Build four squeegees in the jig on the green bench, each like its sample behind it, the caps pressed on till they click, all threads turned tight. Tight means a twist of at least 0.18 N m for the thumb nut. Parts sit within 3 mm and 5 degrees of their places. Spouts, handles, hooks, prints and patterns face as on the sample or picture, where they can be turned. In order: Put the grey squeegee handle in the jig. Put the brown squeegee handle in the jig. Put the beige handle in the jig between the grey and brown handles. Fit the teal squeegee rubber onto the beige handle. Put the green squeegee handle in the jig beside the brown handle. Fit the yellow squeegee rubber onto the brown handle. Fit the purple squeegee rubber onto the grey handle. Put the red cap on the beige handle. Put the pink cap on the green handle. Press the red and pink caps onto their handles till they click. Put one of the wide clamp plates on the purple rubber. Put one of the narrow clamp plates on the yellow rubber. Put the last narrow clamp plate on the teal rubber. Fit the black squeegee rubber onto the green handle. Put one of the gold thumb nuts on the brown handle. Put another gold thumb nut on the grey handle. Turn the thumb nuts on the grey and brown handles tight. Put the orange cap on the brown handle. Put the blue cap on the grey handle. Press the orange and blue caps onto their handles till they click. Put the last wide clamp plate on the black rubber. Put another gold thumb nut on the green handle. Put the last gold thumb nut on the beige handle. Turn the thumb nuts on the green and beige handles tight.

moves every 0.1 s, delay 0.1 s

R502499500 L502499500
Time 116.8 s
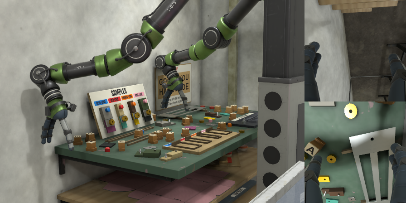C509 R533586789500600500428500569126t500425646i512574647m488574647e579500746 L421587615500600500572500431126t500575645i512426647m488426647e492506623

R500499501501500501500 L501496500
R497499504502500503500 L500491500500500501500
R494498506504500504500 L500488500
R493498508504500505500 L501487500
R493496508505500505500 L502490500
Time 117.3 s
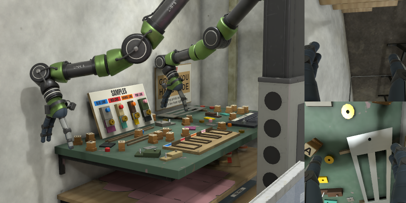C509 R531586791498600502428497569126t500425646i512574647m488574647e579500746 L421585615500600500572500431126t500575645i512426647m488426647e492507623

R492494509505500506500 L502493500
R494494507504500505500
R496494505503500503500
R498493503502500502500
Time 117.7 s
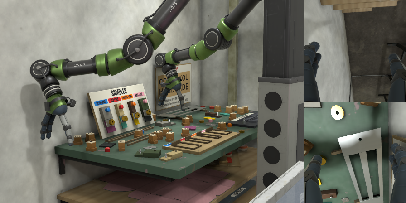C509 R528585794492599507428490569126t500425646i512574647m488574647e580502745 L421583615499600500572500431126t500575645i512426647m488426647e493507623

R497492504502500502500
R497493503502500503500
hold
R500497501501500501500
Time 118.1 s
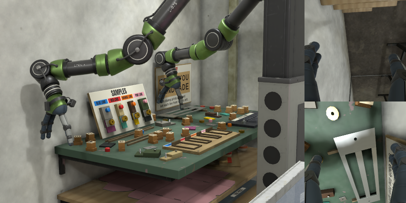C509 R527583795490599510428486568126t500425646i512573647m488574647e581502744 L421583615500600500572500431126t500575645i512426647m488426647e493507623

hold
Ri500503499
hold
Ri500504498
Ri500505498
L502498500
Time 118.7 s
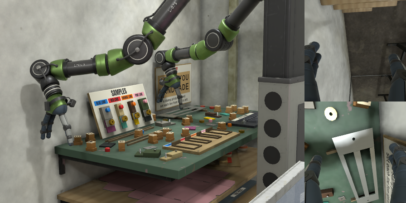C509 R526583795490599510428485568126t500425646i512572647m488574647e581503744 L421583615500600500572500431126t500575645i512426647m488426647e493507623

Ri500506498
L503498500
hold
Ri500507497
hold
Ri500508497
B499499501
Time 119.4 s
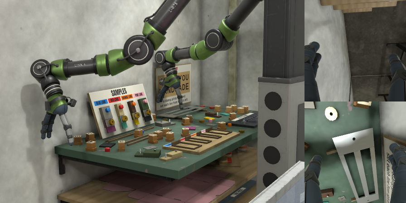C509 R527583795490599510428485568126t500425646i512572648m488574647e581503744 L421582615500600500572500431126t500575645i512426647m488426647e493508623

Ri500508496 B495492505
Ri500509496 B489479512
B482466519
B476456524
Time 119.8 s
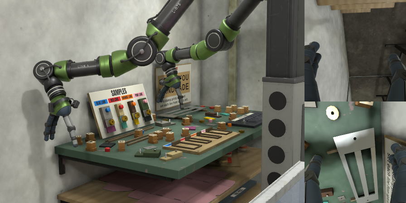C509 R528583795490599510427486566126t500425646i512576646m488574647e584503745 L427584612500600500574500433126t500575645i512426647m488426647e498508622

Ri500500499 B473450526
Ri500495502 B473450527
B476455525
Ri500496502 B480464521
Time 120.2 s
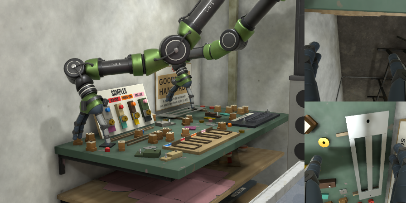C509 R541582797488599509422485561126t500425646i512577645m488574647e598503751 L455581607499600500579501439126t500575645i512426647m488426647e523508622

B487475514
R496500498 B495489506
hold
hold
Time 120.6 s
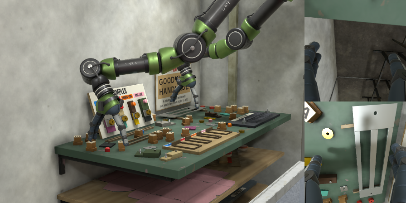C509 R545583799488599509420485558126t500425646i512574646m488574647e605502755 L465582606499600500581501442126t500575645i512426647m488426647e535507623

hold
hold
hold
hold
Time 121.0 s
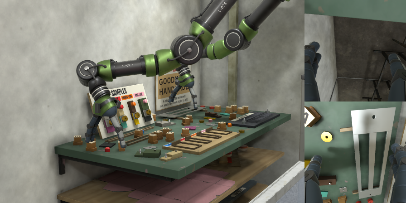C509 R544583798488599509420485558126t500425646i512574647m488574647e605503754 L464583605500600500581500442126t500575645i512426647m488426647e535508622

hold
hold
hold
hold
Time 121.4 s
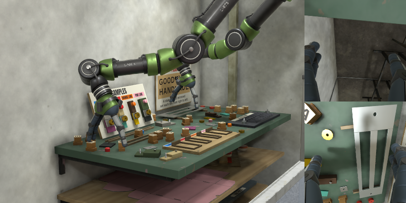C509 R544583798488599509420485558126t500425646i512574647m488574647e605503755 L465582605499600500581500442126t500575645i512426647m488426647e535508623

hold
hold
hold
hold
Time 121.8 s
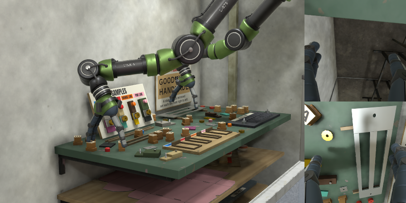C509 R544583798488599509420485558126t500425646i512574647m488574647e605503754 L465582605500600500581500442126t500575645i512426647m488426647e535508622

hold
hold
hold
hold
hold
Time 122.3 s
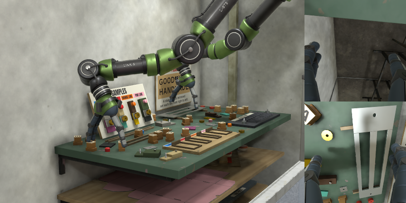C509 R544583798488599509420485558126t500425646i512574647m488574647e605503754 L464582605500600500581500442126t500575645i512426647m488426647e535508622

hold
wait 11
R503499500500502500500t500507500i500492500m500493500 L506499510500506500500t500492500i500508500m500508500
R505499501500505500500t500512500i500488500m500488500 L511499521500514500500t500488500i500512500m500512500
R508499502500509500500t500511500i500489500m500489500 L518499539500525500500t500489500i500511500m500511500
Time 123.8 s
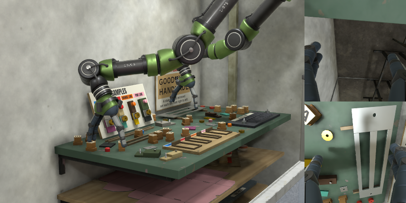C509 R544583798488599509420485559123t500429646i512569647m488569647e605503754 L465582606500600500579500439123t500571646i512431647m488431647e535508623

R510499503500512500500t500511499i500489499m500490499 L525499553500534500500t500489500i500511500m500511500
R513500504499515500500t500511500i500489500m500489500 L530499564500541500500t500489500i500511500m500511500
R514500505499518501500t500511500i500489500m500489500 L533499570500545500500t500489500i500511500m500511500
R516499506500521501500t500512500i500488500m500488500 L534499572500546500500t500489500i500511500m500511500
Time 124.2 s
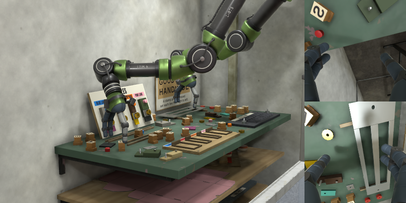C509 R547583799490599510429486569094t500444646i512555647m488555647e607504754 L472582623500600500551500414095t500556646i512445647m488445647e548516630

R516499507500524501500t500511498i500488497m500489498 L534499573501547500500t500489498i500511497m500511497
R518499507500525501500t500511493i500488492m500489493 L534499573501548500500t500489494i500511493m500511493
R518499507499526501500t500512487i500487486m500488487 L534499573501548500500t500490491i500509492m500509492
R520500505498526501500t500512486i500488487m500488486 L534500573501548500500t500496500i500503500m500503500
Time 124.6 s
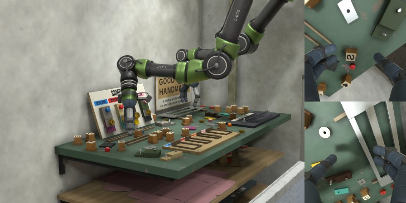C509 R552582801492599513450485585065t500458642i512539642m488540643e612507755 L483582647500600501500501400066t500542642i512459642m488459642e564522636

R521499505498526501500t500511490i500490491m500489490 L533500573501548500500t500498497i500502496m500502496
R522500504498526500500t500505498i500502500m500501500 L533500573501547500500t500499499i500501499m500501499
R522499504497526500500t500502498i500499498m500499498 L533499573501547500500t500495497i500504498m500504498
R522500504497526500500t500504499i500496499m500495499 L533500573501547500500t500500499i500499500m500499500
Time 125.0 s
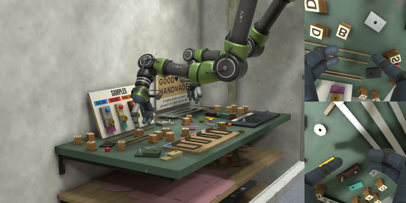C509 R559583803495599512477487596045t500469631i512531632m488531633e619511754 L494582671501600500449501414059t500539639i512463639m488463639e575525638

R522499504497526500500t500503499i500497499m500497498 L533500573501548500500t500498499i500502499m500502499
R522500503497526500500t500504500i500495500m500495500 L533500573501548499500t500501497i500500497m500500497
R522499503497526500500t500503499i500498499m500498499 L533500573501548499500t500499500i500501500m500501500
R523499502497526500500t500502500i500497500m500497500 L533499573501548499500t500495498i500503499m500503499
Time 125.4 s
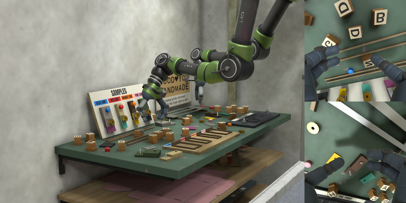C509 R566583804498600510506490599036t500473630i512526631m488527631e625514753 L505583695501600500412501453056t500537637i512464637m488464637e580526640

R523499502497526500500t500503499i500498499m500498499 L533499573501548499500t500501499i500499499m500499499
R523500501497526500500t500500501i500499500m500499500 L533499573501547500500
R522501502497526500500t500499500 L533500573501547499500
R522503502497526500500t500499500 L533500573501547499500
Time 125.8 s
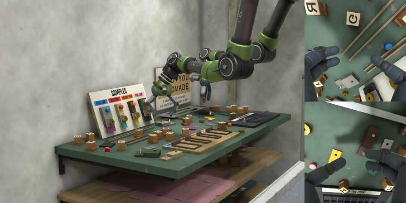C509 R573583805501600506535494593032t500475630i512524630m488525630e631517750 L516583718502600498400502505056t500537636i512464637m488464637e581525645

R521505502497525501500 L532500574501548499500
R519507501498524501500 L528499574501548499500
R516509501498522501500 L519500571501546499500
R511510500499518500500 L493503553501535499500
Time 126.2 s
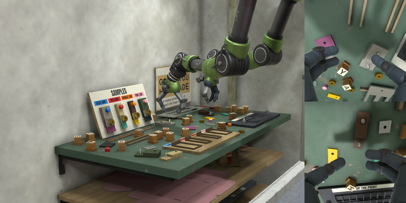C509 R580585806502600503560497580033t500474629i512525630m488525630e637520747 L527583742501600497417503556058t500538636i512463637m488463637e579522655

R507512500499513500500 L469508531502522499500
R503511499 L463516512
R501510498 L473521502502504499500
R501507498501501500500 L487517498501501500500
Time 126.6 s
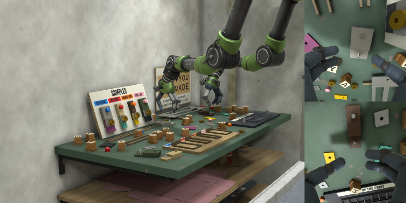C509 R582589806502600501570498571033t500474629i512525630m488525630e639521745 L520586754502600497434503575058t500538636i512463637m488463637e572517666

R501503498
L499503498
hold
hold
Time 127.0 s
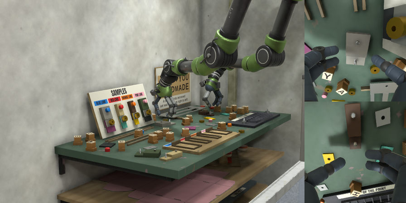C509 R582590806502600502571497570033t500474629i512525630m488525630e639521745 L518590753502600498435503576058t500538636i512463637m488463637e570516667

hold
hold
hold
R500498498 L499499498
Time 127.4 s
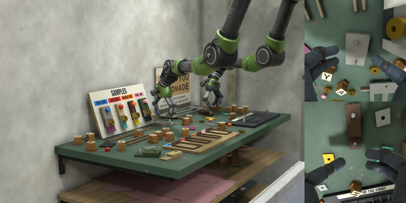C509 R582590806502600502571497571033t500474629i512525630m488525630e639521745 L517590753502600498434503575058t500538636i512463637m488463637e570515668

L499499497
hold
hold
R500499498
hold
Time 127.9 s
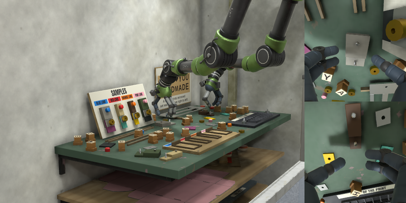C509 R582590806502600502571497571033t500474629i512525630m488525630e639521745 L517590753502600498434503575058t500538636i512463637m488463637e570516667

hold
R492497508500501500500 L501510501
R484495518 L502520502
R477497526500502500500 L502526502
R476501527500502500500 L501525501
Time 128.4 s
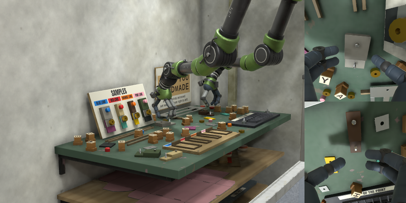C509 R579589809502600502571497570033t500474629i512525630m488525630e638520747 L517594754502600498434503575058t500538636i512463637m488463637e569515668

R482502519 L500519500
L501514499t500496494i500504494m500504494
L501508498t500495494i500505494m500505494
Lt500495495i500505495m500505495
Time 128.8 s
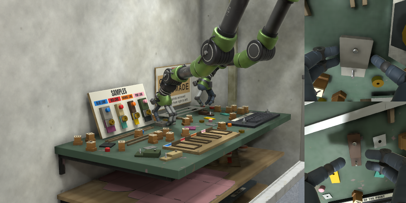C509 R573590816502600501572497569033t500474629i512525630m488525630e632515756 L517601754502600497434503575053t500536633i512466634m488466634e568513671

L501501498t500495498i500505498m500505498
L500501499t500499500i500501500m500501500
Lt500496499i500502500m500502500
L500499499t500494498i500504499m500504499
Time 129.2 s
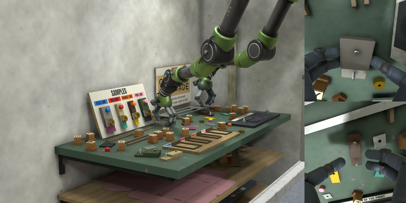C509 R574590816502600502572497569033t500474629i512525630m488525630e632515756 L517601754501600498434503576048t500533630i512468631m488468631e568513672

L500492498t500493498i500505499m500505499
L501483498
L501468497501495500500t500493497i500506498m500506498
L501457494501488500500
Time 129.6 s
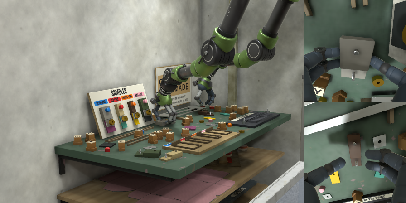C509 R573590816502600502572497569033t500474629i512525630m488525630e632515756 L517599754502600498434503575047t500532630i512469631m488469631e568513671

L503456485501472500500
L504461476501457500500
L504473466501445500500
L504483460502440500500
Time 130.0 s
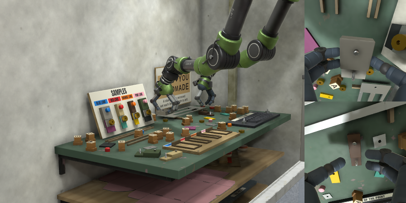C509 R574590816502600502572497569033t500474629i512525630m488525630e632515756 L518586749502600500414502551047t500532629i512469631m488469631e572517665

L503492458503438501500
L503497458505438501500
L502499460506438501500
L500499462508438500500
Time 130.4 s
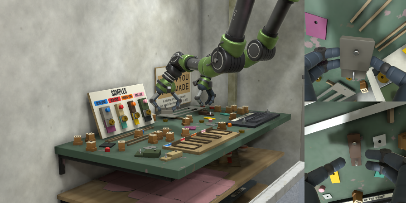C509 R573590816502600502572497569033t500474629i512525630m488525630e632515756 L519583737501600506401502485047t500532629i512469631m488469631e576520660

L498500464509438499500
L496500466511438499500
L494500468513439498500
L493500469515440498500
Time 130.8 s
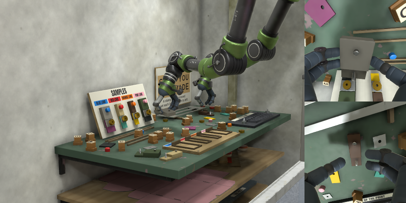C509 R574590816502600502572497569033t500474629i512525630m488525630e632515756 L518583726495599516434508425047t500532629i512469631m488469631e577522656

L490500468516441497500
L489500466516441497500
L488500463517441496500
L489500460517441495500
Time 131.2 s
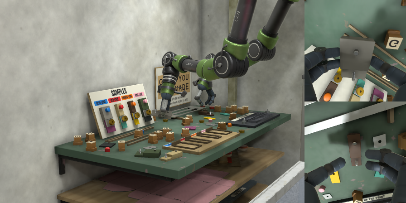C509 R573590816502600502572497569033t500474629i512525630m488525630e632515756 L515583716483595527494526404047t500532629i512469631m488469631e577523650

L490500455516441493500
L492500450515441492500
L494500445514440491500
L497500440513440491500
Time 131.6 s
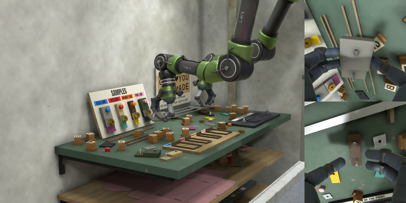C509 R573590816502600502572497569033t500474629i512525630m488525630e632515756 L511583702471591528556540427047t500532629i512469631m488469631e580526641

L501499436512440490500
L506499433511440489500
L511499431510440488500
L517500430508441487500
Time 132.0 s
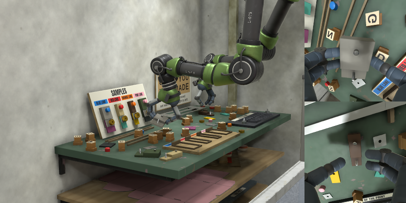C509 R573590816502600502572497569033t500474629i512525630m488525630e632515756 L511583681466592519592537485047t500532629i512469631m488469631e587527631

L528500430505442483500
L539501433502444479500
L548505439500446476500
L550511447500449476500
